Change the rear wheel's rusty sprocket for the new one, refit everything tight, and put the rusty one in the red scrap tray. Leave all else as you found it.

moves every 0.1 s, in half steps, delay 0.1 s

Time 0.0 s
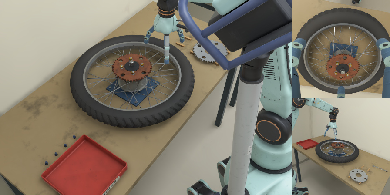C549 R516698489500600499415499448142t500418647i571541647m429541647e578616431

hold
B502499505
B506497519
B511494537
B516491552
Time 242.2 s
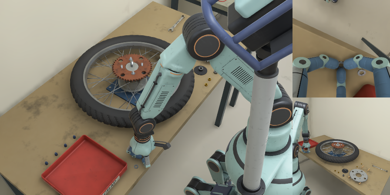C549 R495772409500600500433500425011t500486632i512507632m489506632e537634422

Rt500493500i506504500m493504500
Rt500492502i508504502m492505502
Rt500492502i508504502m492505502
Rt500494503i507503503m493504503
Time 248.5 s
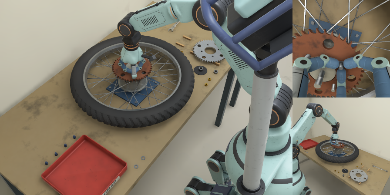C549 R484738493500600500421500438011t500487633i512507633m489507633e549633454

R500478500
R500478500
R500476500
R500480500
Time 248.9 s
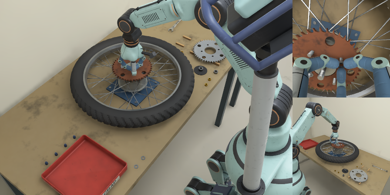C549 R484734493500600500421500438011t500487633i512507633m489507633e550631453

hold
hold
hold
R506494471
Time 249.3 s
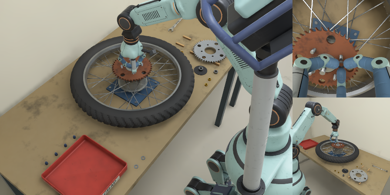C549 R484731493500600500421500438011t500487633i512507633m489507633e551631453

R514488440500498500500
R521486413
R523488400
R524488394
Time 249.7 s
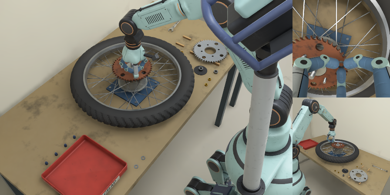C549 R487729482500600500422500437011t500487633i512507633m489507633e555625447

R524490392500498500500
R524490392500496500500
R526490390498496500500
R526494390498494498500
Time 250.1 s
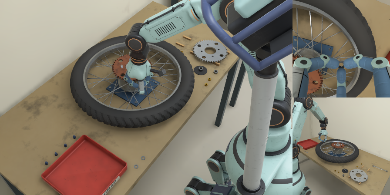C549 R492727458500600501423501436011t500487633i512507633m489507633e563618438

R524504394498494498500
R522534404498496500500
R518566419
R512588440498502500500
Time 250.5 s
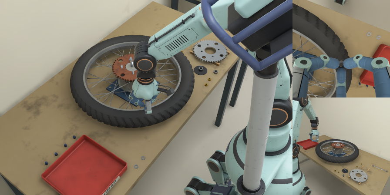C549 R498730435500600501425501434011t500487633i512507633m489507633e568615432

R510600454498506498500
R509598462498508500500
R508592467498508500500
R507582473498506500500
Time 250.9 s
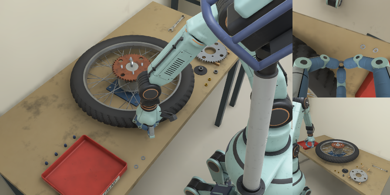C549 R501750424500600501423501436011t500487633i512507633m489507633e556620430

R503572479
R504560485
R503550490
R501538496
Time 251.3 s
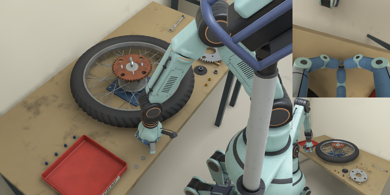C549 R502766419501600500421501439011t500487633i512507633m489507633e544628428

R500524500
R500512500
hold
hold
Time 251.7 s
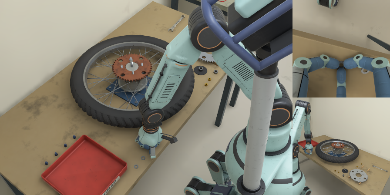C549 R502771419500600500421500439011t500487632i512507632m489507632e540631428

Rt500502499i498498499m502498499
Rt500501500i499500500m501500500
Rt500498500i502501500m498501500
Rt500495500i504502500m496502500
Rt500492500i507504500m493504500
Rt500491501i508505501m492505501
Rt500492502i508505502m492505502
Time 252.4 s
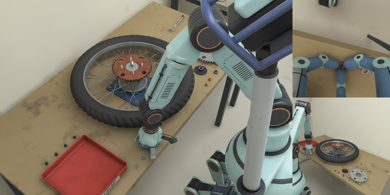C549 R502772419500600500421500439015t500484631i514508631m487507631e540631428

Rt500494502m493504502
R500488502t500495503i505503503
R501462504m496502503
R499432508500502500500t500502500i500499500m500499500
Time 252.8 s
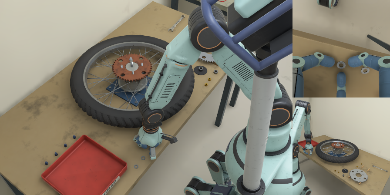C549 R502771419500600500421500439032t500476633i521512632m480512632e541631428

R498408512500508500500t500506497i495497497m505497497
R496396517500512500500t500503499i498499499m502499499
R496390519500514500500t500503498i496498498m504498498
R495388525500516500500t500502499i497498499
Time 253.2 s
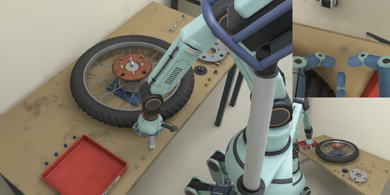C549 R502752421500600500418500443027t500479632i519511632m481511631e555621429

R494392531500518498500
R488408550502522498500t500497501i501501501m499501501
R482436577502530500500t500498502i501501502m499501502
R479466600500536500500
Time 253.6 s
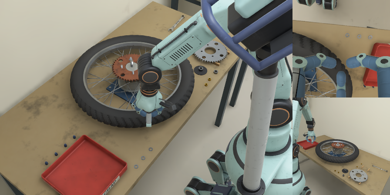C549 R500729429500600500411500455023t500480631i517509631m483510631e570614430

R478488610500536498500
R477498614502536498500
R474500612502536500500
R476502612502534502500
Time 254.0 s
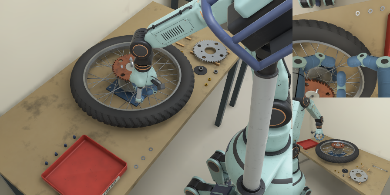C549 R495724452501600499402500481026t500479633i518510633m482511633e567616435

R476502612502532502500
R476500612502530500500
R476500612502530500500
R476504610502528500500
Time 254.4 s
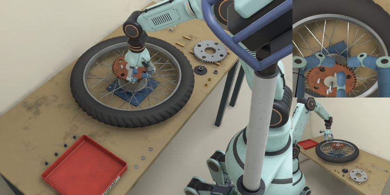C549 R489724477500600499400500505026t500479633i518510633m482511633e559622444

R478504608502526500500
R479508600502524502500
R481514585502522502500
R485516573502518500500
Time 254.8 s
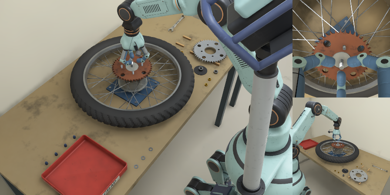C549 R484725500500600499403500526026t500479633i518510633m482511633e551631455

R488518560502514500500
R490520546502510502500
R494522529
R496516515
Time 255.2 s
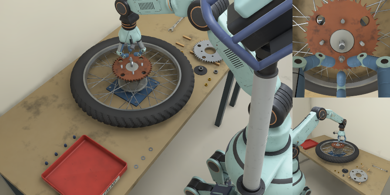C549 R481729514500600500407500536026t500479633i518510633m482511633e546640463

R499508506500500500500
hold
hold
hold
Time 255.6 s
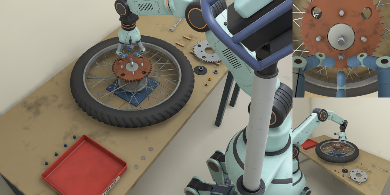C549 R481731516500600500407500537026t500479633i518510633m482511633e545642464

R500512500
R500524500
R500530500
R500530500
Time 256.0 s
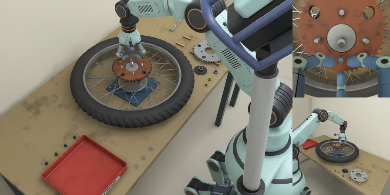C549 R481735516500600500407500537026t500479633i518510633m482511633e545643465

R500524500
R498516500
R500508500
hold
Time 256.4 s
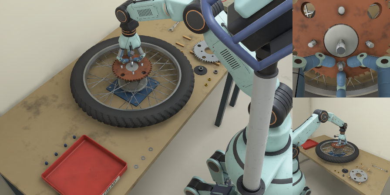C549 R480739516500600500407500537026t500479633i518510633m482511633e544645466

hold
R500502500
Rt500505500i496497500m504497500
hold
Rt500505500i496497500m504497500
Rt500504500i496498500m504498500
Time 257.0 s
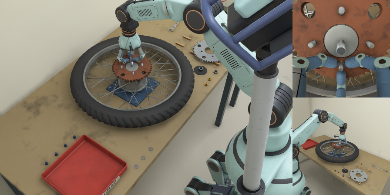C549 R481739516500600500407500537018t500483632i515508632m485508633e544645466

Rt500504500i496498500m504498500
Ri496498500m504498500
Rt500504500i496498500m504498500
Rt500500499i498499499m502499499
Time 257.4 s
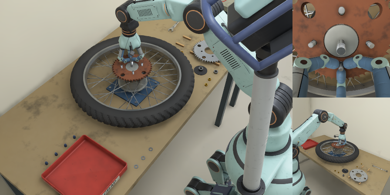C549 R481739516500600500407500537011t500487633i512507633m488507633e544645466

Rt500502497i496498496m505497496
Ri495497496
Rt500503498i496498497
Rm504498497
hold
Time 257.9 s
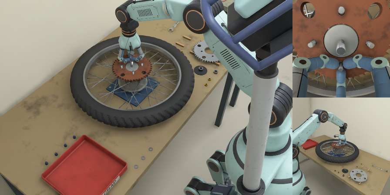C549 R481739516500600500407500537011t500486632i512506632m488506632e544645466

hold
R500498500
R500494500
R500488500
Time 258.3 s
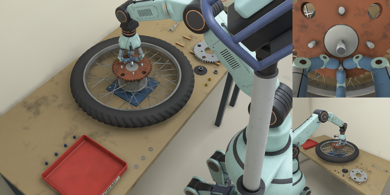C549 R481739516500600500407500537011t500486632i512506632m488507632e544645466

R500484500
R500480500
R500478500
R500476500
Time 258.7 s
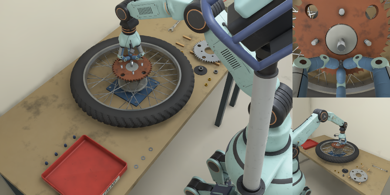C549 R481736516500600500407500537011t500486632i512506632m488507632e545643465

R500476500
hold
R500496500
hold
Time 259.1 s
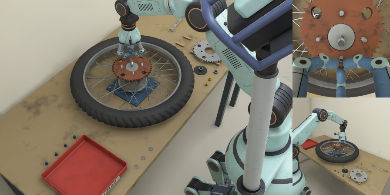C549 R481732516500600500407500537011t500486632i512506632m488507632e545642464

hold
R501480476500496500500
R501460449500492500500
R503462419500486500500
R503480397500480500500
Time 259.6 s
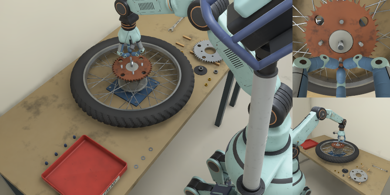C549 R481727510500600500406500534011t500486632i512506632m488507632e547638461

R503492387500476500500
R503496387500476500500
R503498387498474498500
R505500384498474498500
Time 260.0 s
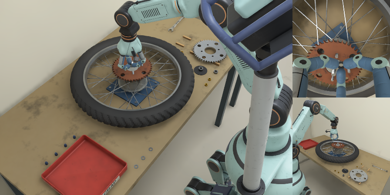C549 R482725487500600501402499518011t500486632i512506632m488507632e553627449

R505502384498472500500
R505500384498472500500
R503500385498472500500
R503500385498470500500
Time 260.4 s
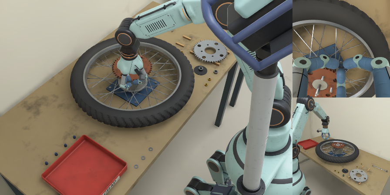C549 R484725461500600501400500497011t500486632i512506632m488507632e557621439

R503502387498468498500
R503506387498468498500
R505530397500470500500
R504558411500474500500
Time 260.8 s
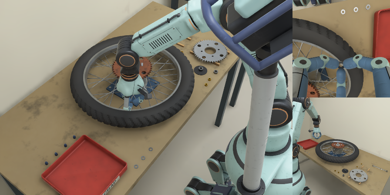C549 R485725436500600500404500474011t500486632i512506632m488507632e560619432

R502586437498480500500
R499602464498486500500
R499606476498488500500
R500600482498490500500
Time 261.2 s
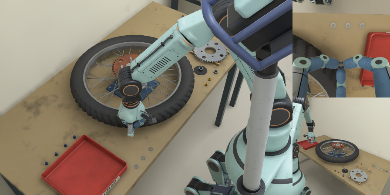C549 R485743422500600501409501459011t500486632i512506632m488507632e551623428

R502590486498492500500
R500578488
R501564492500498500500
R501552496
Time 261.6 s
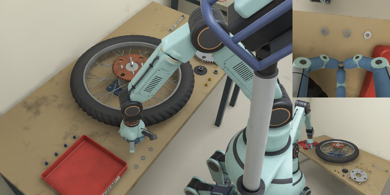C549 R486763418500600500411500453011t500486632i512506632m488507632e539632427

R500540498
R500528500
R500512500
hold
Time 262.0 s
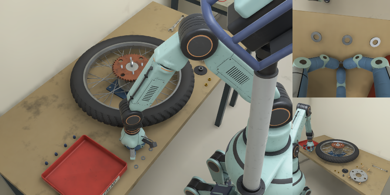C549 R486772417501600500412501453011t500486632i512506632m488506632e534637426

hold
Rt500501500i498499499m502499499
Rt500501500i499500500m501500500
Rt500498500i502501500m498501500
Rt500495500i504502500m496502500
Rt500493500i507504500m494504500
Rt500492501i508505501m493504501
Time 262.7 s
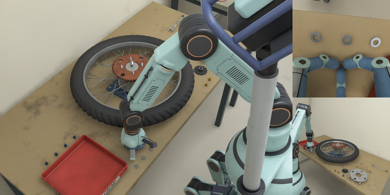C549 R486772417500600500412500453013t500485631i512507631m487507631e534637426

Rt500493502i507505502m493504502
Rt500494502i505504502m495504502
R500490500i504503502m496503502
R500470500t500497502i503502502
